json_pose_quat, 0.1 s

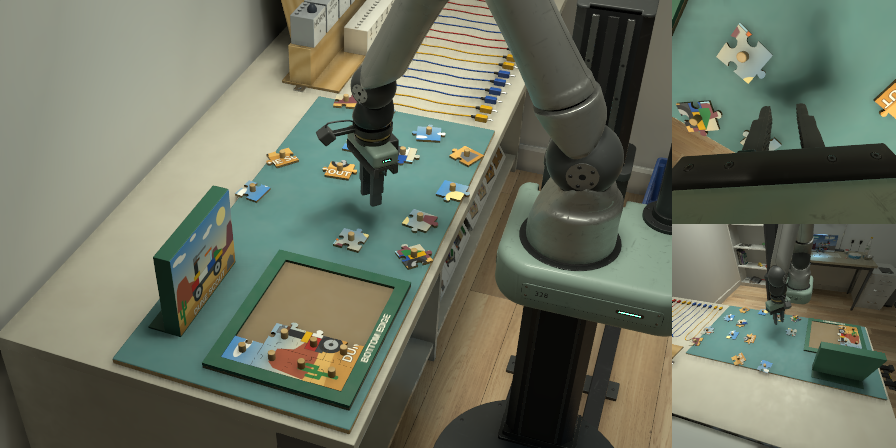R -15 -362 72, 1 0 -100, -72 -70 0, 28. Camera 1342 67 1115, -74 -27 -62, -34 94 -1
{"arm": {"position": [-0.015, -0.362, 0.072], "rotation": [0.000, 0.922, -0.388, 0.003], "gripper": 0.028}}

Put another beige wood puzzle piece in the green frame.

{"arm": {"position": [-0.076, -0.357, 0.072], "rotation": [0.001, 0.918, -0.396, 0.003]}}
